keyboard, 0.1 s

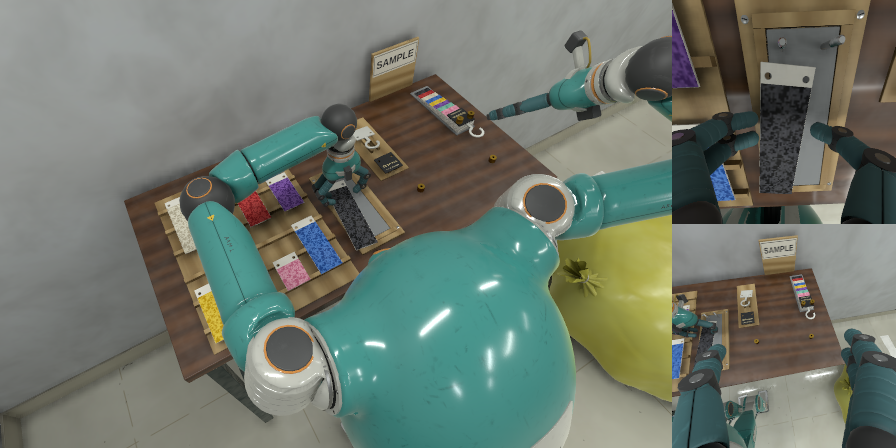R 340 480 584, -23 73 64, 93 -4 37, 126, tips 0 -75 146, 12 74 147, -12 74 147. L -3 776 611, 2 100 0, 91 -2 42, 53, tips 0 36 137, 12 -34 133, -12 -34 133. Base. Camera 811, -2 83 56, 100 3 0

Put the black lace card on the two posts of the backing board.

L> f3 s1 thumb 0 -1 -1
